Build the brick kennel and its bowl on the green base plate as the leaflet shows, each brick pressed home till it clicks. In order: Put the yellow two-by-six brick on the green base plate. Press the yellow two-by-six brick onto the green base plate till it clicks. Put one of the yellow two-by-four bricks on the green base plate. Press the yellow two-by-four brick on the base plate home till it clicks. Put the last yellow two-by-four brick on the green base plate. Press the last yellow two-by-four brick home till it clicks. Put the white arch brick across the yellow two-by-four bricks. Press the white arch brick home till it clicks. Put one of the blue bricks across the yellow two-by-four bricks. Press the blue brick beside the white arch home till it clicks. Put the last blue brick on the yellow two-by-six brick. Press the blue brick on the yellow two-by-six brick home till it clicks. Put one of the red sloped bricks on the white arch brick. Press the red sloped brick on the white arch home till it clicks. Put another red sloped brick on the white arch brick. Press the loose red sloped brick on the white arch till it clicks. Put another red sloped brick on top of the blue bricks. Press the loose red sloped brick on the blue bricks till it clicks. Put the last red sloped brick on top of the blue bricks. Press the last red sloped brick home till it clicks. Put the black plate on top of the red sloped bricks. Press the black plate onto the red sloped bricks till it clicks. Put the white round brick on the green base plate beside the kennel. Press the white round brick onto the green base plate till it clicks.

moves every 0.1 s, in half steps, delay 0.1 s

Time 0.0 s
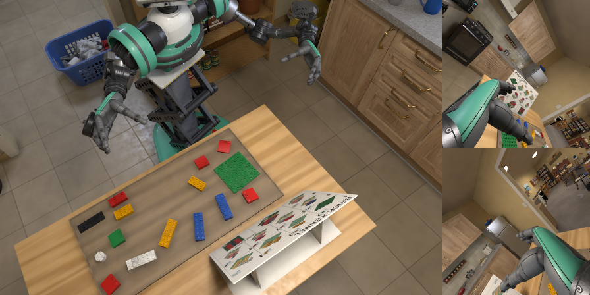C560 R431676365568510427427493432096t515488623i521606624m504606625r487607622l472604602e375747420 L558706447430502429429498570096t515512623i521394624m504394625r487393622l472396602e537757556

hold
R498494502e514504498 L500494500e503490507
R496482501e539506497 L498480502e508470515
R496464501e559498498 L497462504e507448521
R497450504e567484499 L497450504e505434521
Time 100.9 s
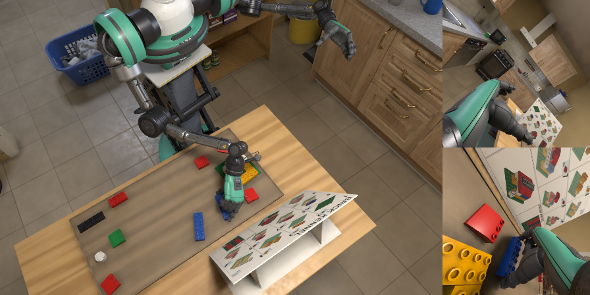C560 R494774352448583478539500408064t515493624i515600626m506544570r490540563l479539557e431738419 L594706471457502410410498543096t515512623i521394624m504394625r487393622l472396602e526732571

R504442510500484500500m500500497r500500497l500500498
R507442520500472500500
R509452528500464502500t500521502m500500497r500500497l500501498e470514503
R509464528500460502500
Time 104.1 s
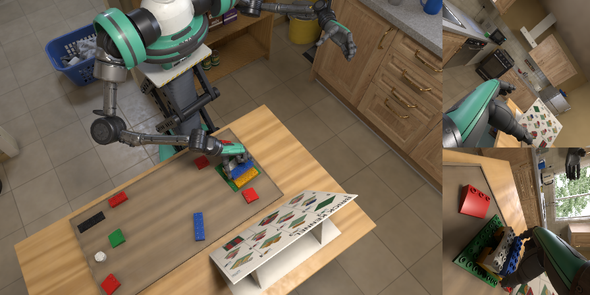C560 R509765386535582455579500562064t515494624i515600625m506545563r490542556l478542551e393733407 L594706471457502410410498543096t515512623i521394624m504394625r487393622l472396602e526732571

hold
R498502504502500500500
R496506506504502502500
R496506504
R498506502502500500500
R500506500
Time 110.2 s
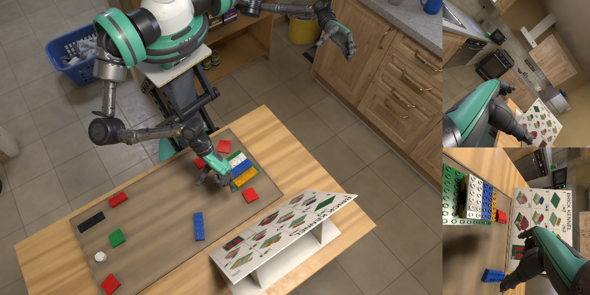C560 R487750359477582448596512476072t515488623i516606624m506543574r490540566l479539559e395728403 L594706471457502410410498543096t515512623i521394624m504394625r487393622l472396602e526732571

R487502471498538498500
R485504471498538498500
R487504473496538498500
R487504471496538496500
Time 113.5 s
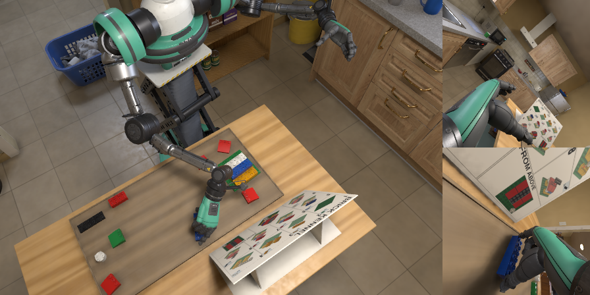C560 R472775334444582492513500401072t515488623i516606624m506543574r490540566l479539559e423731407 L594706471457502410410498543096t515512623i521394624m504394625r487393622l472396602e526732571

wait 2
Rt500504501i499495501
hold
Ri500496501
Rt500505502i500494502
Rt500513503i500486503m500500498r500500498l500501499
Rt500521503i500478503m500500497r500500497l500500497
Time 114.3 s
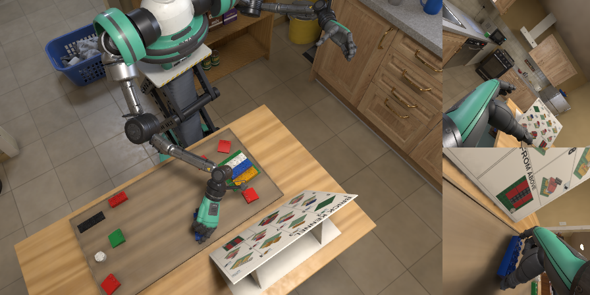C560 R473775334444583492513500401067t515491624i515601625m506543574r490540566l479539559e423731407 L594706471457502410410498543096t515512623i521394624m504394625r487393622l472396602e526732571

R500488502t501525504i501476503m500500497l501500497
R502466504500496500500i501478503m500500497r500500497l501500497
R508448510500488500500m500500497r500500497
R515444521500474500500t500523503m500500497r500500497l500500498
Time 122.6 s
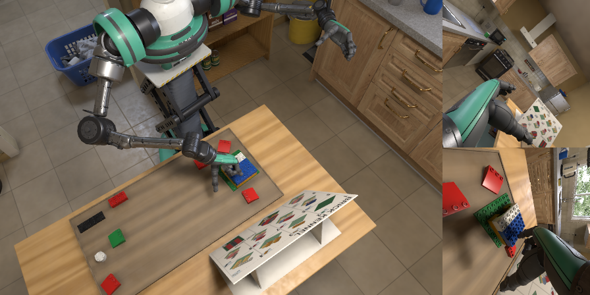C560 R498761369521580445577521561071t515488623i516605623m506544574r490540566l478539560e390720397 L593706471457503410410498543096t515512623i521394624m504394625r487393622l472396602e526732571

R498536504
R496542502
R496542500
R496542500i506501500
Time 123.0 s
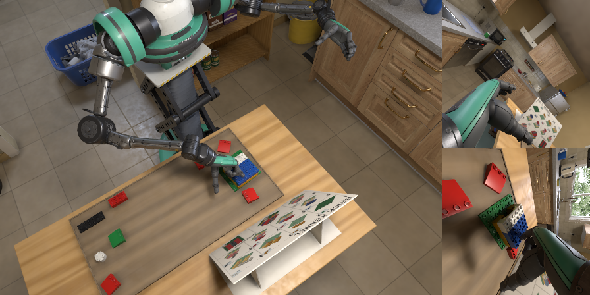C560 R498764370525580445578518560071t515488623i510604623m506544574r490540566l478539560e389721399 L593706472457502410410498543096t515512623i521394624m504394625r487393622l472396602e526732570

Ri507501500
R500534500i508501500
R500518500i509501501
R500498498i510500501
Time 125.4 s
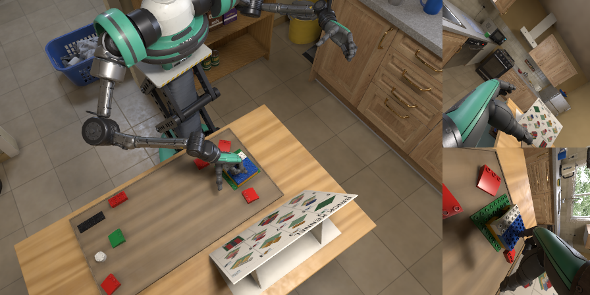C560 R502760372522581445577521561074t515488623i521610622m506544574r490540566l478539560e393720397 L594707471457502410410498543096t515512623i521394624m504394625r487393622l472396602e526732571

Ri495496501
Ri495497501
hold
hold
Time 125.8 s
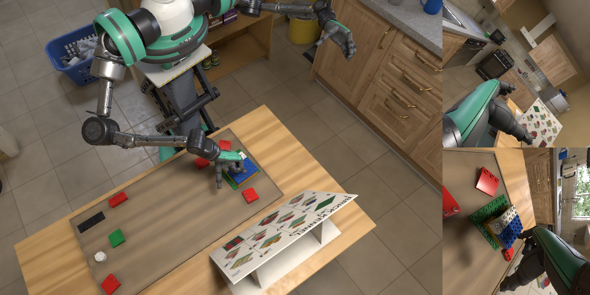C560 R502759372521580444577522561071t515488623i516605624m506544574r490540566l478539560e393720397 L594706471457502410410498543096t515512623i521394624m504394625r487393622l472396602e526732571

R500498500i499500500
Ri499500500
hold
hold
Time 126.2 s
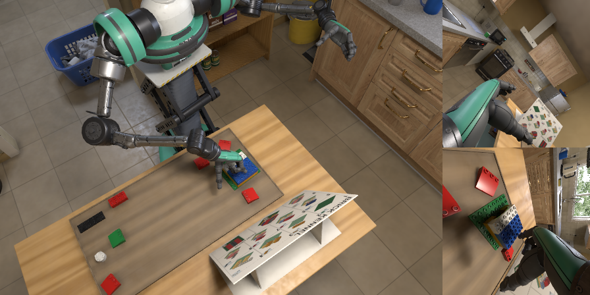C560 R502759372521580444577522560071t515488623i515606624m506544574r490540566l478539560e393720397 L594706471457502410410498543096t515512623i521394624m504394625r487393622l472396602e526732571

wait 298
R496500510
R491500520
R491504516
R496508508
R500520502
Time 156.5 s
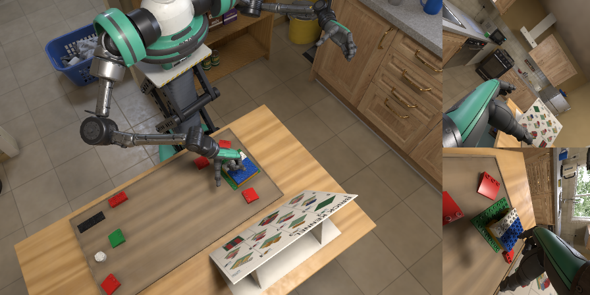C560 R500759375521580444577522560071t515488623i515606624m506544574r490540566l478539560e391720398 L594706471457502410410498543096t515512623i521394624m504394625r487393622l472396602e526732571

R500532502
R500536502
R496542502
R496542500i505500501
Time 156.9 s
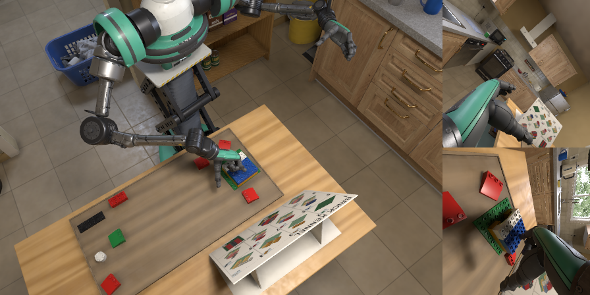C560 R500763375524580445577519561071t515488623i510605623m506544574r490540566l478539560e390721399 L593706472457502410410498543096t515512623i521394624m504394625r487393622l472396602e526732570

R498542500i506500501
R498540500i507500501
R498536500i508500501
R500520498i509500501
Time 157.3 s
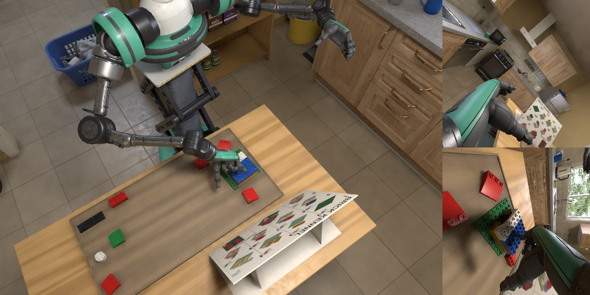C560 R500763375526580446578515561071t515488623i510605623m506544574r490540566l478539560e389722399 L593706472457502410410498543096t515512623i521394624m504394625r487393622l472396602e526732570

R500500498i510501501
R500482496i510501501
R498470496i511501501
R498474500
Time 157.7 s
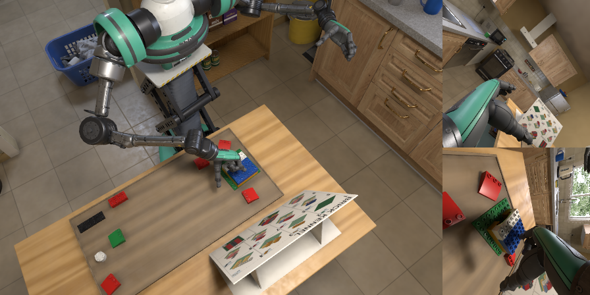C560 R501761375523581446577519561071t515488623i518605624m506544574r490540566l478539560e391720398 L594707471457502410410498543096t515512623i521394624m504394625r487393622l472396602e526732571

Ri498500500
Ri494500499
hold
hold
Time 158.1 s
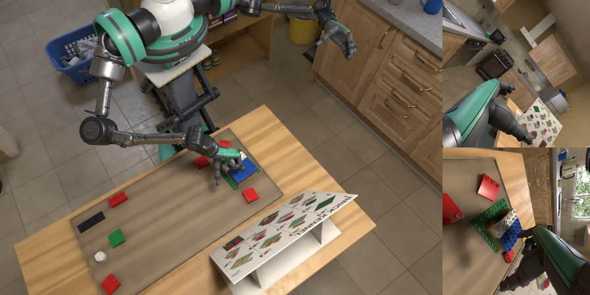C560 R500758375521580444577521561071t515488623i517604625m506544574r490540566l478539560e391720397 L594706471457502410410498543096t515512623i521394624m504394625r487393622l472396602e526732571

Ri499503499
hold
hold
R500500500
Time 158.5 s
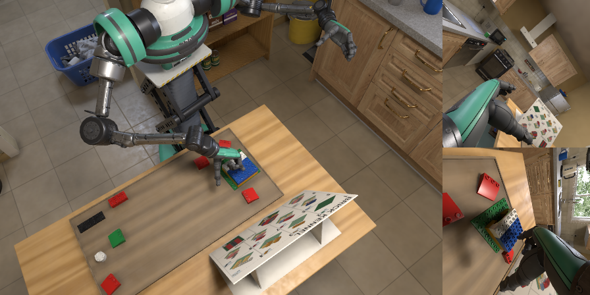C560 R500758375521580444577522560071t515488623i516605624m506544574r490540566l478539560e391720397 L594706471457502410410498543096t515512623i521394624m504394625r487393622l472396602e526732571

hold
hold
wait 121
R500478504502504502500t500510501i500496501
R500460510508508504500t500516502i500490502
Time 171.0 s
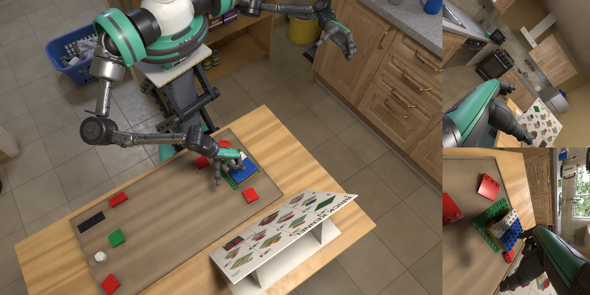C560 R500757375520581445577522560069t515490623i515604624m506544574r490540566l478539560e391720397 L594706471457502410410498543096t515512623i521394624m504394625r487393622l472396602e526732571

R499456520516516507500t500510501i500489501
R499466528522524509500t500507500i500488500
R498478534526528509500t500504500i500496500
R496484534528528509500t500502500e518496495
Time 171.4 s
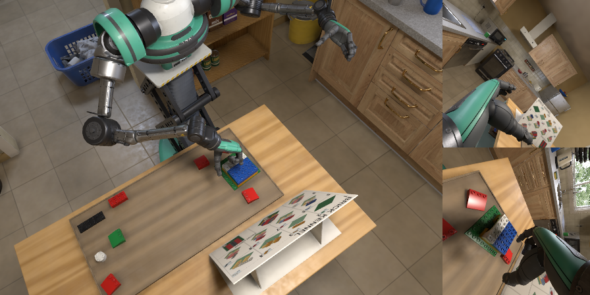C560 R500750381508589454584519551049t515503624i516591625m506544574r490540566l478539560e396719396 L594706471457502410410498543096t515512623i521394624m504394625r487393622l472396602e526732571

R496490534530528509500t500502500i500499500
R497492532528528507500
R496496534530526505500
R494498534530526505500
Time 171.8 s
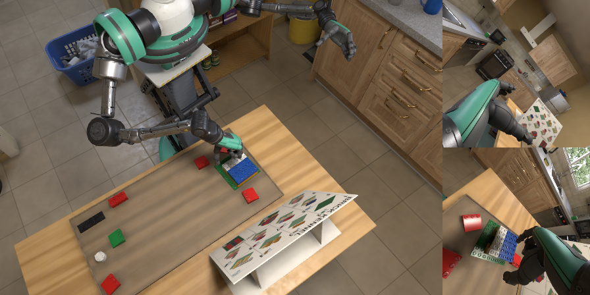C560 R498749388496596473592514537047t515504624i516590625m506544574r490540566l478539560e398719396 L594706471457502410410498543096t515512623i521394624m504394625r487393622l472396602e526732571

R494502534530526503500
R494504534530526503500
R494504534530526501500i499500500
R493506532530526499500
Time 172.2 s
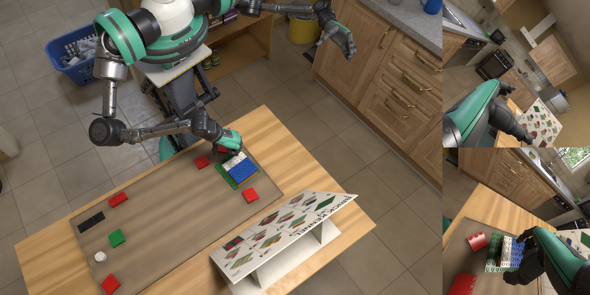C560 R497750396490599496597510521047t515505624i515589625m506544574r490540566l478539560e398721397 L594706471457502410410498543096t515512623i521394624m504394625r487393622l472396602e526732571

R493510532530526499500
R492512534530526497500
R492514536530524495500
R490518534530524495500
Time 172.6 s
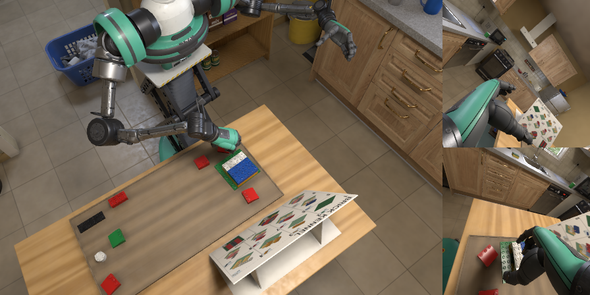C560 R496752404494598519600506505047t515505624i515590625m506544574r490540566l478539560e394725400 L594706471457502410410498543096t515512623i521394624m504394625r487393622l472396602e526732571

R490524534530524495500
R492528536530524491500
R490540534530524491500
R491552532526522491500
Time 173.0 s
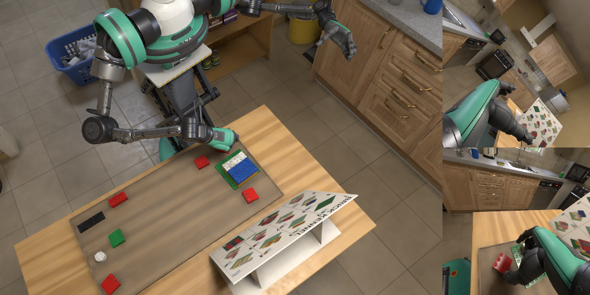C560 R494758412503591541599502488047t515505624i515590625m506544574r490540566l478539560e386729406 L594706471457502410410498543096t515512623i521394624m504394625r487393622l472396602e526732571

R493554522518514493500
R498546510508506496500
R500526502
R500510500
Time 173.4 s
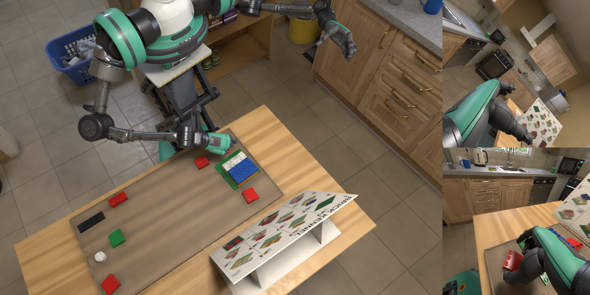C560 R493767415509587548598500482047t515505624i515590625m506544574r490540566l478539560e382732410 L594706471457502410410498543096t515512623i521394624m504394625r487393622l472396602e526732571

hold
R500500500
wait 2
R500516500t499506500i500495500
R502534500
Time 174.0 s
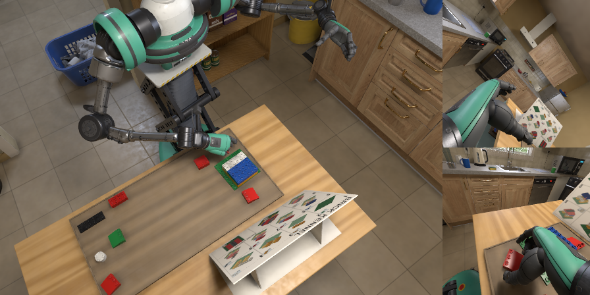C560 R493767415509587548598500482047t515505624i515589625m506544574r490540566l478539560e382732410 L594706471457502410410498543096t515512623i521394624m504394625r487393622l472396602e526732571

R500538500i501495500
R500528500t500505500i500495500
R500516502t500504500i500495500
R500510500i500495500
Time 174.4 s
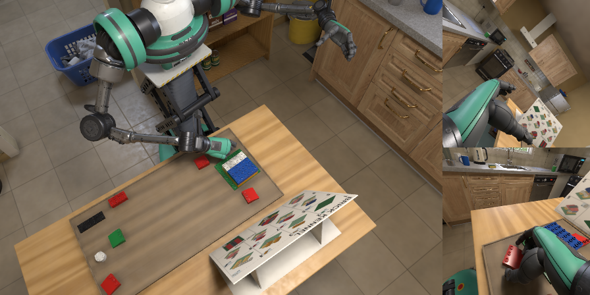C560 R494774415509587548598500482036t515512624i515583625m506544574r490540566l478539560e383734412 L594706471457502410410498543096t515512623i521394624m504394625r487393622l472396602e526732571

Rt500503500i500495500
Rt500503500i500495500
Rt501504500i500495500
Rt500504500i500495500
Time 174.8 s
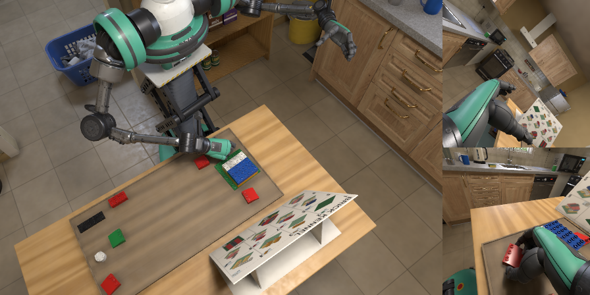C560 R494775415509587548598500482030t514515624i515577625m506544574r490540566l478539560e383734412 L594706471457502410410498543096t515512623i521394624m504394625r487393622l472396602e526732571

Rt500502500i500497500
R500496500t500510499i501490498m500500498r500500498l501500498
R500478500t501518497i502483496m500500497r500500497
R500454496500504500500t501520496i502481495m500500497l501500497
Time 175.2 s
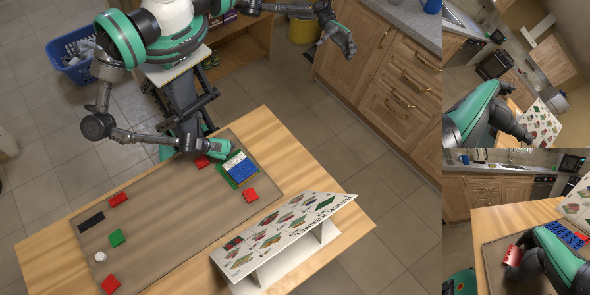C560 R494774415509587548598500482028t515516624i515574625m506544573r490540565l479539559e382733412 L594706471457502410410498543096t515512623i521394624m504394625r487393622l472396602e526732571

R503432484500512500500t502522496i502480496m500500497r500500497
R505424472500522500500m500500497r500500497l501500497
R508432462500530500500m500500497
R508450456500536500500m500500497r500500497l500500498
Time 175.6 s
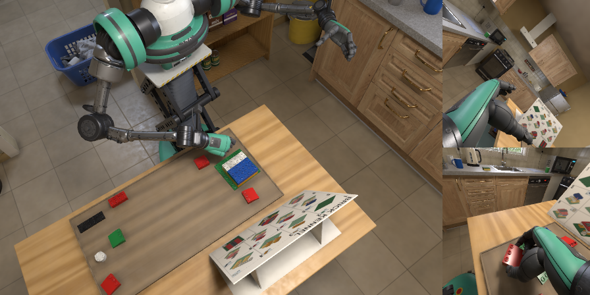C560 R495760411514587546596500471027t515517624i515574625m506544569r490540561l479539555e381730409 L594706471457502410410498543096t515512623i521394624m504394625r487393622l472396602e526732571

R508466454500538500500i503480495m500500497l500500498
R510476454500538500500
R510484456500536500500m500500497r500501498l500501498
R510490454500536500500
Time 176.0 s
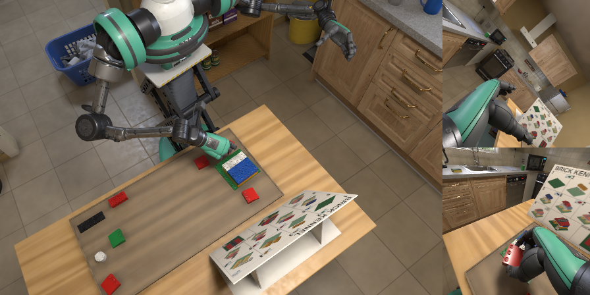C560 R497754401526587541584500446027t515517624i516574625m506544566r490540559l479539553e382730408 L594706471457502410410498543096t515512623i521394624m504394625r487393622l472396602e526732571

R510498454500536500500
R510506456500536500500m500501498r499501499l500501499
R510518462498532500500
R507530470498526500500
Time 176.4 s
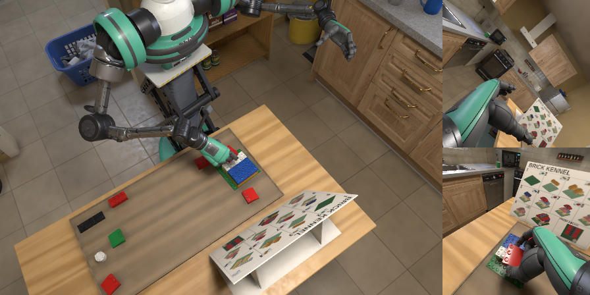C560 R499754392535587534568501427027t515517624i516574625m506545563r490541557l478541552e384732410 L594706471457502410410498543096t515512623i521394624m504394625r487393622l472396602e526732571

R505534484500516500500r500501499l500501499
R500532494
R500520500
hold
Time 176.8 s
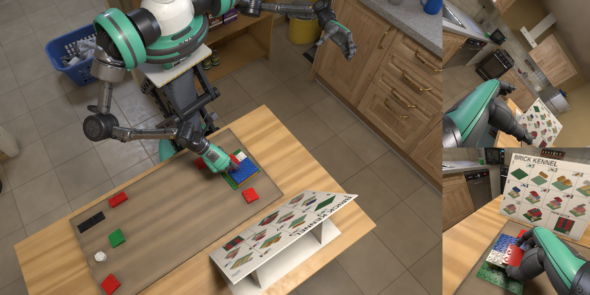C560 R500761389538587530561501421027t515517624i516574625m506545563r490542556l478542551e384735412 L594706471457502410410498543096t515512623i521394624m504394625r487393622l472396602e526732571

hold
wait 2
R498502500
R498504498
R498506498
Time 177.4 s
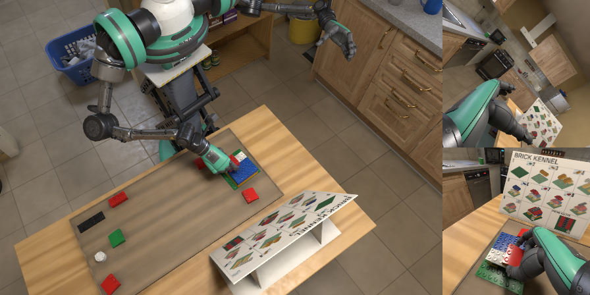C560 R500761389538587530561501421027t515517624i516574625m506545563r490542556l478542551e384735412 L594706471457502410410498543096t515512623i521394624m504394625r487393622l472396602e526732571

R500506500
R500508500
R500506500
R500504500
